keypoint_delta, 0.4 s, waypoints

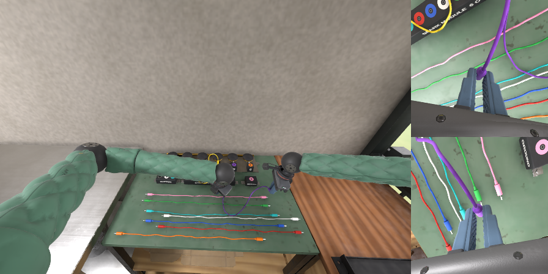R 330 669 481, -15 99 7, 17 -4 98, 11. L 51 679 485, -9 95 30, 74 27 -62, 11. Base. Camera 813, 0 58 81, 100 0 0

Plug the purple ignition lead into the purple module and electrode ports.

R553482586428474524426476502 L565499548534474560544485538 B500500500
